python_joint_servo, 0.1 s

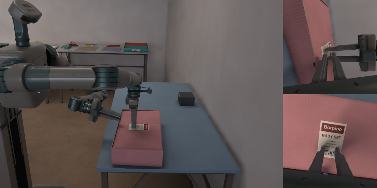R joints 96 13 -109 90 95 -72 -100, 613 1 110, 1 0 -100, -6 -100 0, 30. L joints 45 21 -92 134 -32 -108 -11, 530 24 138, 96 -6 -27, 27 -2 96, 14. Torso joints 722. Base. Camera 620 -1260 752, 2 94 -34, 100 -1 3
right.servo_j([1.669, 0.219, -1.898, 1.573, 1.650, -1.264, -1.754])
right.gripper.move(0.030)
left.servo_j([0.779, 0.363, -1.609, 2.343, -0.563, -1.879, -0.200])
left.gripper.move(0.014)
torso.move(0.722)
base.move(0.000, 0.000, 0.000)

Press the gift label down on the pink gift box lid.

right.servo_j([1.663, 0.223, -1.903, 1.605, 1.636, -1.257, -1.724])
